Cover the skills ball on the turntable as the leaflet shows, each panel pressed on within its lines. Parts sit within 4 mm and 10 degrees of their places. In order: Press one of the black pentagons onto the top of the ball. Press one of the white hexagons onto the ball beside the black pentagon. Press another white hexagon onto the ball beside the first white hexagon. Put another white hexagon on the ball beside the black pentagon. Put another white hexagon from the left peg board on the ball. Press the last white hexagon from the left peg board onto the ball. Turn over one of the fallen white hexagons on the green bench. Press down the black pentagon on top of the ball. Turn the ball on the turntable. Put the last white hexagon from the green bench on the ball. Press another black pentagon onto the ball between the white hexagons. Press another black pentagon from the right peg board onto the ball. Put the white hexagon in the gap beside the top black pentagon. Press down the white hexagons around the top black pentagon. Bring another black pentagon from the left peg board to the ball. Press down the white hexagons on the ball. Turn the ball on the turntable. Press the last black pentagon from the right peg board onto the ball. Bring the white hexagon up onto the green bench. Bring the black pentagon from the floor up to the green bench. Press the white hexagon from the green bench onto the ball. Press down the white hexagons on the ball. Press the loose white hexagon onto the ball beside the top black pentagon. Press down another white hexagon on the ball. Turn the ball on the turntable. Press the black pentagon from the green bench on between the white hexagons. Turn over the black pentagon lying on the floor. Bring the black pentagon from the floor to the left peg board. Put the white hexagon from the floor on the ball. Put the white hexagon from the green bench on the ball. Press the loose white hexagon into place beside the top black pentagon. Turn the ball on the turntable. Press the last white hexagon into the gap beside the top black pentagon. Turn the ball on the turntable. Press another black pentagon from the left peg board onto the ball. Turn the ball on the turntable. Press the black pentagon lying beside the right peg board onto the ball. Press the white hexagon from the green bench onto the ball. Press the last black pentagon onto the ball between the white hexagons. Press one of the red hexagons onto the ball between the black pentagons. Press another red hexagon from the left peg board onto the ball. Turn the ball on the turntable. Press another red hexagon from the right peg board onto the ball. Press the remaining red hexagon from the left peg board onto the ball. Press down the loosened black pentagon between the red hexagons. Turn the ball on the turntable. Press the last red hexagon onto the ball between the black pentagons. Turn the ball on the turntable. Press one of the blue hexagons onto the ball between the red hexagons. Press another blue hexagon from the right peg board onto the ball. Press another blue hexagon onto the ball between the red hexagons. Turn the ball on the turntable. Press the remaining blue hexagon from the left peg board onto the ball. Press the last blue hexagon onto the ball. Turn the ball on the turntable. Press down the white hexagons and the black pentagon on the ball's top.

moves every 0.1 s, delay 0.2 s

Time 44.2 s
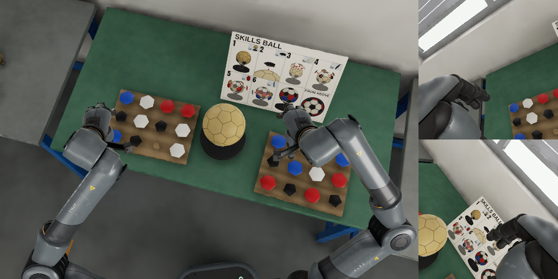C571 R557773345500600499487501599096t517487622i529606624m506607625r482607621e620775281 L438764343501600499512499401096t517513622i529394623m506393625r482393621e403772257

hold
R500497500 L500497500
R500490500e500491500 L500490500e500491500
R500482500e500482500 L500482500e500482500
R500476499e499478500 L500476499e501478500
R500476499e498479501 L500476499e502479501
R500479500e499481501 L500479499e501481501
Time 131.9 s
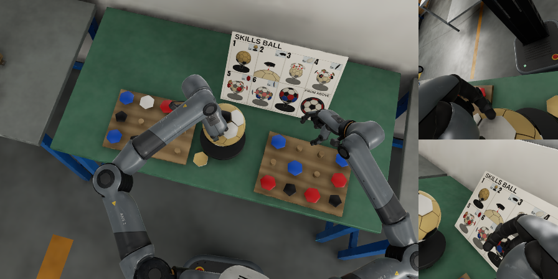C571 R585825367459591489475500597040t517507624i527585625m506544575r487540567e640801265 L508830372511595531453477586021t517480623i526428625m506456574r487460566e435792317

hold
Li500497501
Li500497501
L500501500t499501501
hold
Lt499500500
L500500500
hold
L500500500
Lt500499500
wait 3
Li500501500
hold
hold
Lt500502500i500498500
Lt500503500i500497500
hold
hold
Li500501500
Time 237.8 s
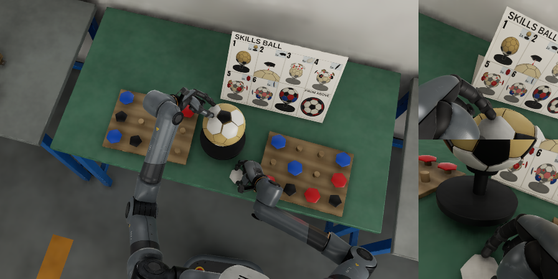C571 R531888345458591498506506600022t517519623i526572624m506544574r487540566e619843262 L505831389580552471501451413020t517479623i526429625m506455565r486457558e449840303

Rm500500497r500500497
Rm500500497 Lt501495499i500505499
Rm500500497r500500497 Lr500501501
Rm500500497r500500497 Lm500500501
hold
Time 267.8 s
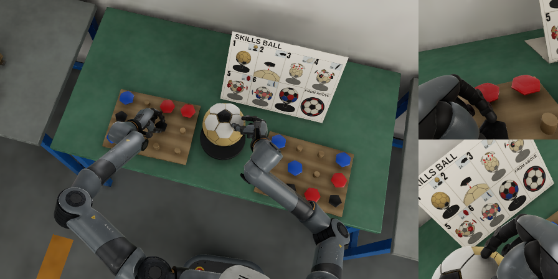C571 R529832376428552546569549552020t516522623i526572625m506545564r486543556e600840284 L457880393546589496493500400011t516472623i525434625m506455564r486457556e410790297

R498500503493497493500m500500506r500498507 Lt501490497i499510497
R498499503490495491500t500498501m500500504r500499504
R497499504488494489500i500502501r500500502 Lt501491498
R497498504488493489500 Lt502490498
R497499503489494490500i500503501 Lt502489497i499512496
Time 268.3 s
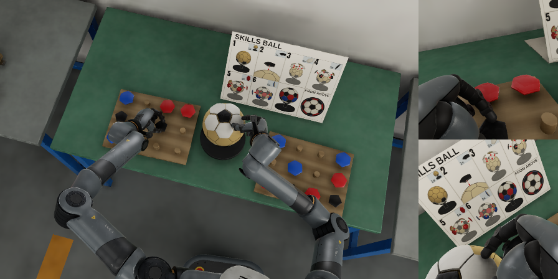C571 R529832376432563537572547551021t517520623i526572624m506544574r487540566e598835289 L457880393546589496493500400011t516472623i525434625m506455564r486457556e410790298

R497499503491495492500t500498500
R497500502495497495500
Lt502488497
R498502501i500502500 Lt502487497i499513496
Lt502486497
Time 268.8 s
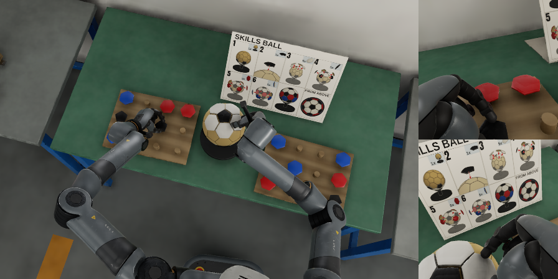C571 R529831377440578519574544550023t517519624i526573625m506544575r487541567e594826297 L457880393546589496493500400011t516472623i525434625m506455564r486457556e410790298

Ri500502500
hold
Lt502489497i499511497
Rt500501500 Lt502490497i499510497
R498503502 Lt502492498i499509498
Li500508498
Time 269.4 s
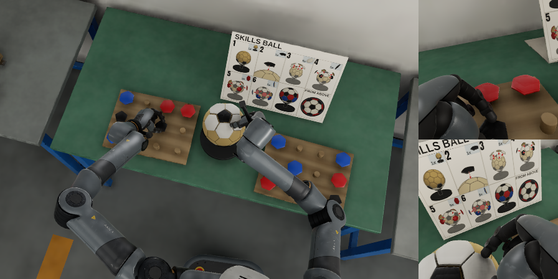C571 R529831377441578519574544550023t517519624i526573625m506544575r487541567e594826297 L457879393546589496493500400011t516472623i525434625m506455564r486457556e410790297

hold
hold
R499502501t500499500i500504500 L499500501t501493498
R500500501 L499498501t501491498i499510497
R500499501 L500496500t502488497i499513496r500500501
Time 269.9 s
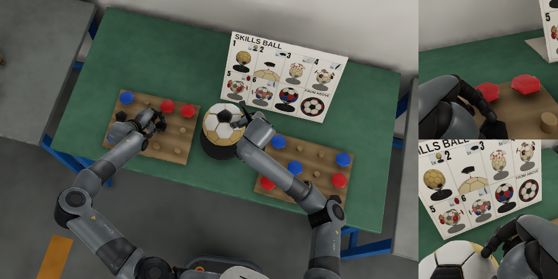C571 R529831377441578519574544550023t517519624i526573625m506544575r487541567e593826297 L457879393546589496493500400011t516472623i525433625m506455564r486457556e410790297

R501498500i500502500 L500495500t502493498i500508497
R502497499i500499500 L500493500t502494499i500506498
R503496499i500498500 L501492499501501500500
R504496499 L501490498501502500500r500500499
R504495499 L501488498502503501500e498492497
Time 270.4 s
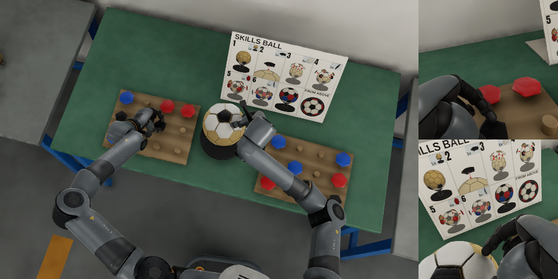C571 R529830377441578519574544550026t517518624i526576625m506544575r487541567e594826297 L456877393546589496493500400011t516473623i525434624m506455564r486457557e409789297

R506494498500499500500 L503485497503504501500
R509493496501497500500 L505483495505506502500
R513493494501495499500 L504484495506508503500
R515493494502493499500t500503500i500498500e517499494 L506485495506509503500
R516495494503491499500t500505500i499496500 L507486494507510503500
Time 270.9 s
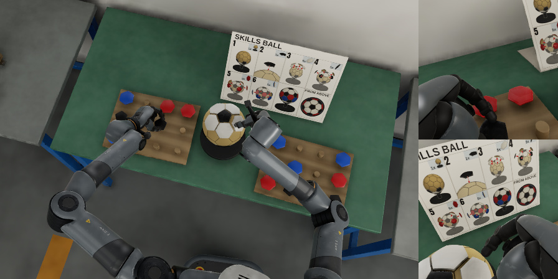C571 R533827375440578518573544553025t517518624i526575625m506544575r487541567e596825296 L457870391543590499484506401011t516472623i525434624m506455564r486457556e407785294

R515498494503489499500i499496500 L508484493508511503500
R515500493502489499500t500502500i500498500 L508484492507511503500
R515501492502489499500t501507499i500493499m500500498r500500498 L509484492507511503500
R516503492503489499500t501502500i500498500m500500499r500499500 L509484492508511503500
R516503493503490499500t501509498i500492498m500500498r500500498 L510483491508511503500
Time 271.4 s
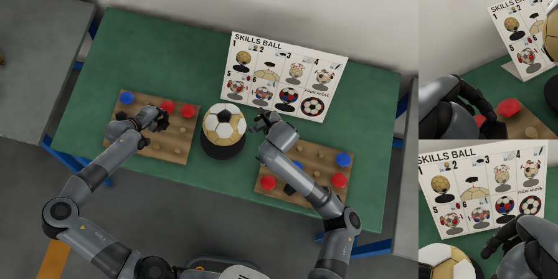C571 R541826371439579510563539567019t517522624i526571625m506544575r487541567e605826292 L461861388538593503465518408011t516472623i525434624m506455564r486457556e404784289

R516504492503490499500t499498500i500502500m500500501r500500501 L510484491507511503500
R516506491503489498500i500503501 L511484491507511503500
R517508491502489498500t499495501 L512484490508511503500
R517508491502490499500 L512484490508511503500
R517509490503490499500 L512485490507511503500
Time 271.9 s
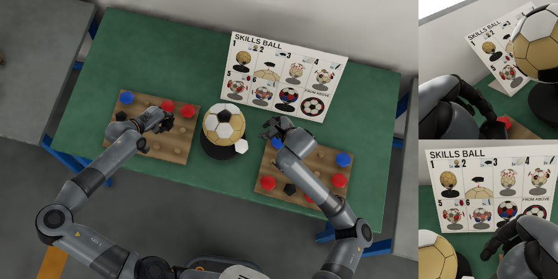C571 R550828367440580502548533581015t517525623i526569625m506544575r487540566e614829284 L466852383533594510445528421011t516472623i525434624m506455564r486457556e401783285

R517509490503489499500 L513486490507511503500
R517510490502489499500 L513485490508511503500
R516512490502489499500 L513485490508511503500
R516513490503490499500 L513486490507511503500
R516513489503490499500 L514487490507511503500
